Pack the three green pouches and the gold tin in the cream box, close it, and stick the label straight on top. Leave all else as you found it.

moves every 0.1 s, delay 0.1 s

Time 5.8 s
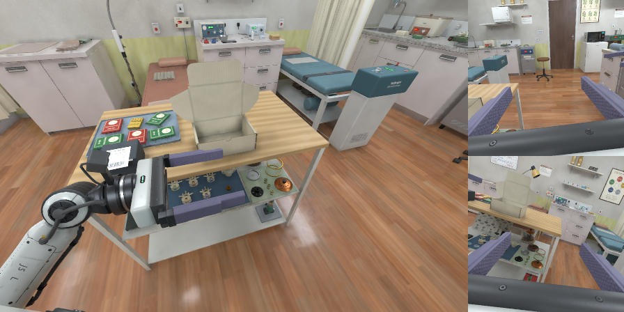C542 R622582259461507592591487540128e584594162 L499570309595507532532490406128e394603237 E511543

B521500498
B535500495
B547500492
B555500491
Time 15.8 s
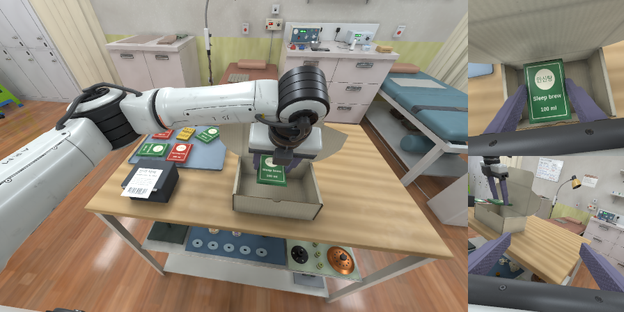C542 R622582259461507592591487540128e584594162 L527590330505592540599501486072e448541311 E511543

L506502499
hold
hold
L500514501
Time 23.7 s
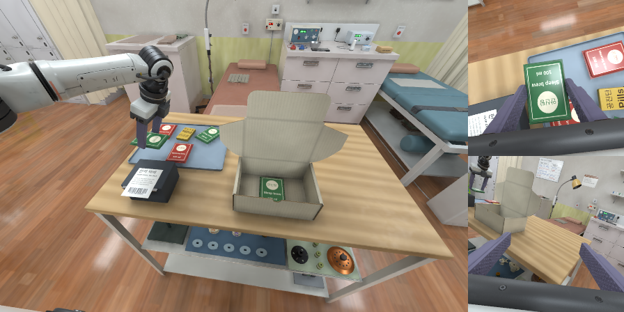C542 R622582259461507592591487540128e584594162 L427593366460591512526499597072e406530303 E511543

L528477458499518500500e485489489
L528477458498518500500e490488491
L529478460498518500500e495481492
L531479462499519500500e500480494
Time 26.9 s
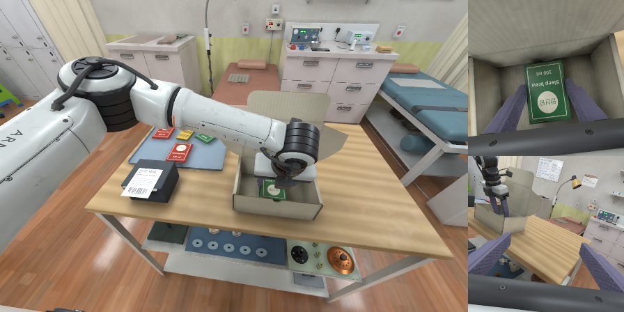C542 R622582259461507592591487540128e584594162 L530610332506591541599500486072e453530310 E511543

L500506499
L500502499
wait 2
L500500500500500500516
hold
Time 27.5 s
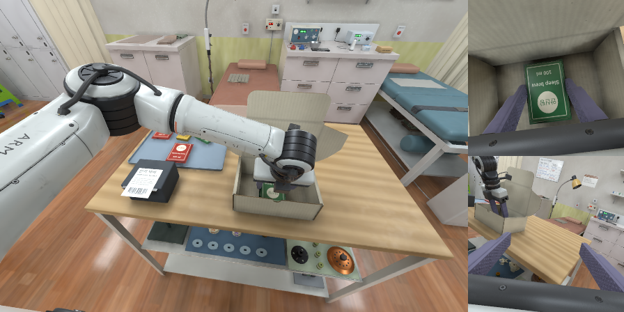C542 R622582259461507592591487540128e584594162 L530613332506591541599500486072e454532310 E511543

hold
hold
L500491499
L500475497
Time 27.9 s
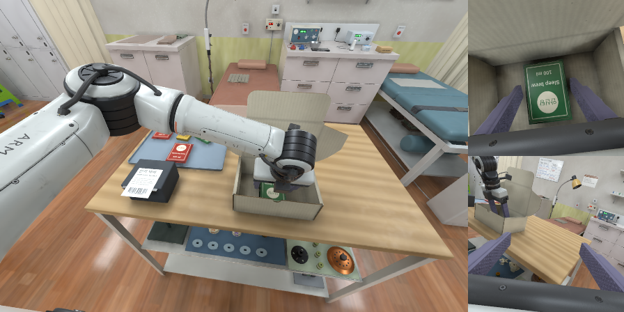C542 R622582259461507592591487540128e584594162 L530613332506591541599500486088e454532310 E511543

L497461495
L493453495e490471496
L482458496500502500500
L466472497501504500500
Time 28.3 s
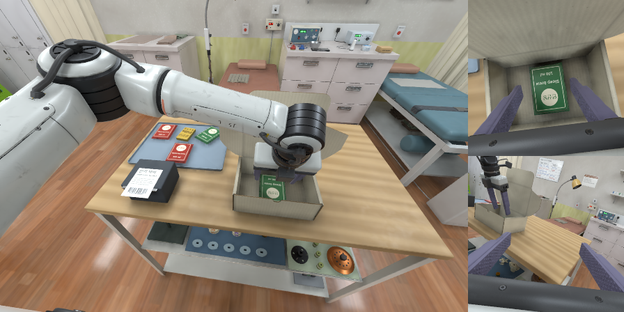C542 R622582259461507592591487540128e584594162 L528598330506591541599500486088e451523309 E511543

L453486499501505500500
L448494500500506500500
L447498501500506500500
L446499501501505500500
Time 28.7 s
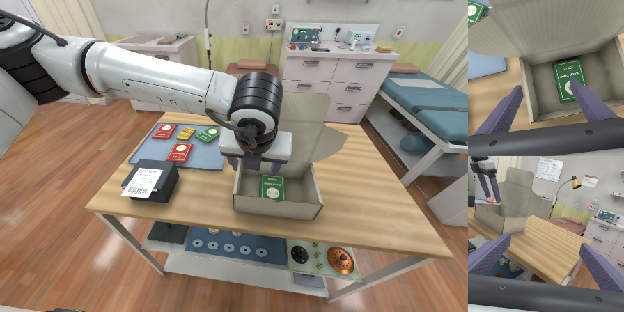C542 R622582259461507592591487540128e584594162 L510589329510590542598499478088e429518308 E511543

L446499502501505500500
L447499504501506501500e441506475
L450500511501507501500e445509471
L453502520501508500500e450513468
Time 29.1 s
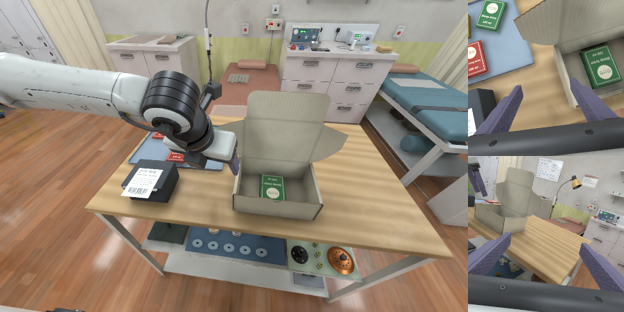C542 R622582259461507592591487540128e584594162 L487589330514589543595499470088e402521300 E511543

L459504530500508500500
L469505540501507500500
L481507547501507500500
L491508551501507500500
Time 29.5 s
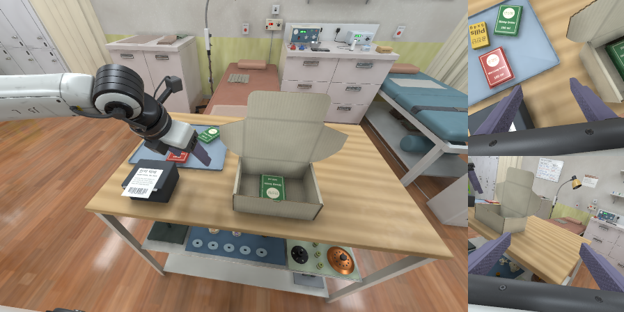C542 R622582259461507592591487540128e584594162 L469590343520589542591499459088e385527288 E511543

L498508553502507500500
L502508553502507500500e518504517
L503508553502506500500e523501519
L504508553502506499500
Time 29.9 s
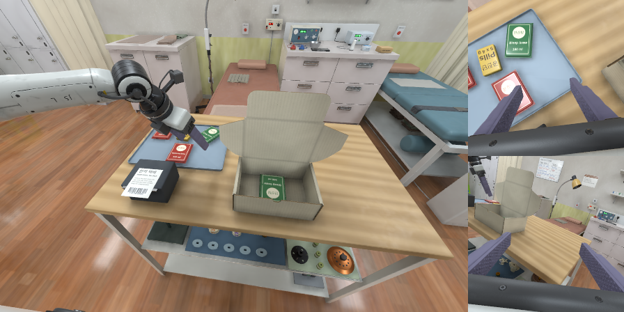C542 R622582259461507592591487540128e584594162 L467594365525588540586499449088e390530293 E511543

L504508553502506499500
L504508553502506500500
L505508548502505500500
L505507539501504500500
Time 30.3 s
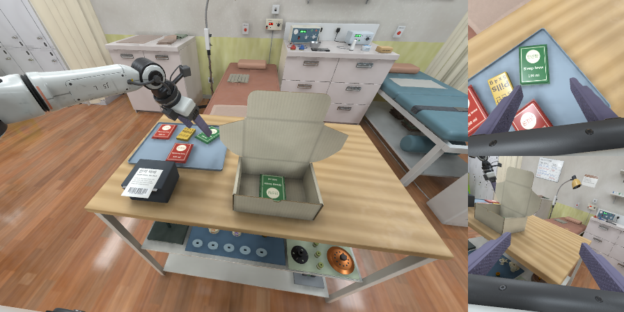C542 R622582259461507592591487540128e584594162 L468597389529587539581499441088e403534302 E511543

L503504526501503500500
L502501511
hold
L501499500501500500500
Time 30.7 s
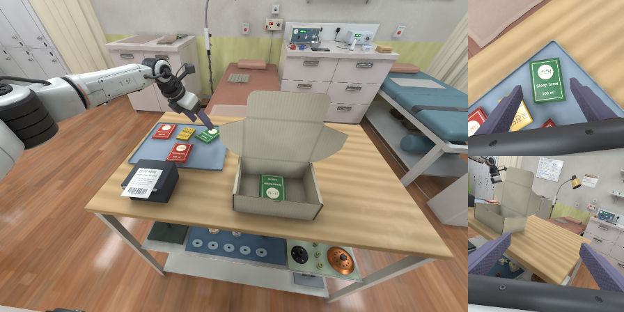C542 R622582259461507592591487540128e584594162 L468599401531587538578500438088e414537307 E511543

L501500501
hold
hold
hold
